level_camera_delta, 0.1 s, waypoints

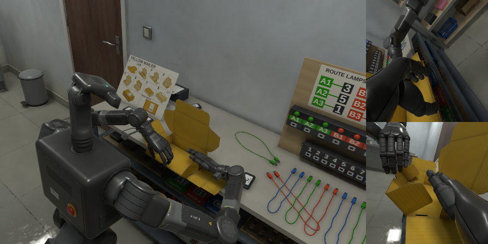R 113 926 1011, -63 75 19, -37 -51 77, 30, tips 56 104 75, 27 144 97, 4 154 102, -17 142 101, -39 123 85. L -49 873 1019, 18 98 11, -76 6 65, 62, tips 15 -9 124, 21 -85 126, 4 -86 126, -13 -86 122, -28 -89 109. Base. Camera 1805, 4 54 84, 100 -7 0

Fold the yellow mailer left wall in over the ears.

R500504500498501501501t500500500i500499501m500500500r499503496l497497502 L493545449499502494501t500501500i500500500m500500500r500500500l500500500 B500500500
